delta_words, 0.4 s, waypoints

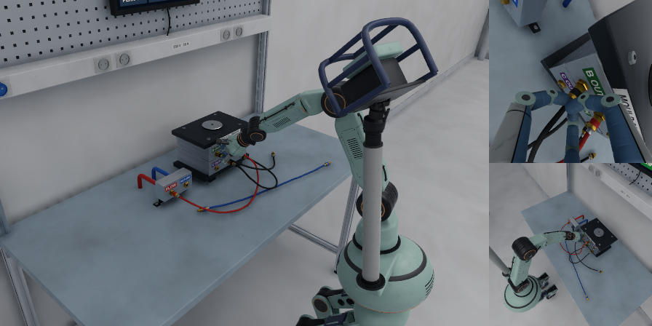R -56 870 1531, -53 74 43, 26 -34 90, 0, tips 0 -10 134, -1 1 124, -8 10 135. Base. Camera 1009, 2 51 86, 100 -4 0

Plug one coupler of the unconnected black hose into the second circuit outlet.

R right 2 near 2 tipaway 0 open 18t500491498i518509507m493501497 B500500500
